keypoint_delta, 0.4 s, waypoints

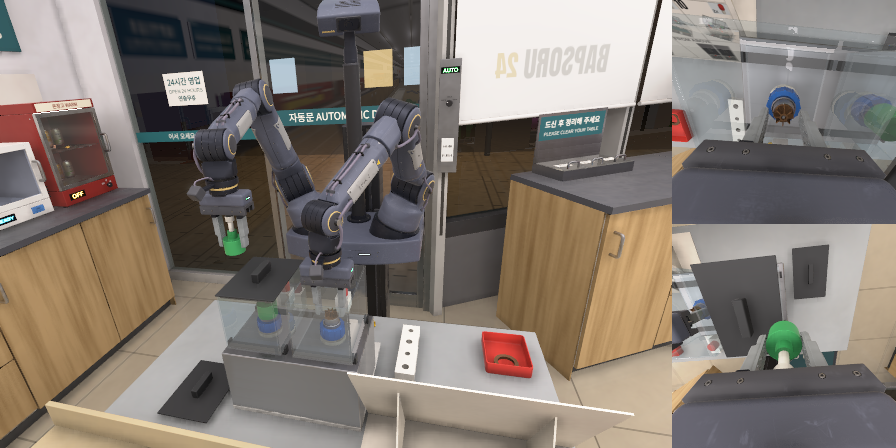R -264 341 792, 0 100 0, -97 0 26, 47. L -47 491 713, 0 100 0, -96 0 26, 44. Base. Camera 1460, -3 37 93, 100 7 0

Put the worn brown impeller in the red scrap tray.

R500500500486500504514499497 L500504500523500493475500506 B500500500
